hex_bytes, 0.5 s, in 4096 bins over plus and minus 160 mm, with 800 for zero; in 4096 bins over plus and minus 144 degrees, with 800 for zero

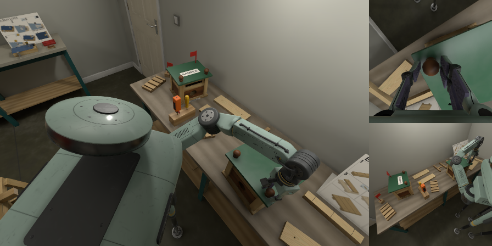R 350 712 234, 1 100 0, -11 0 99, 43. Base. Camera 957, 0 76 65, 100 0 0

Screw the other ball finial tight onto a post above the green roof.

8028037FA7FE7FD46AA47800800800
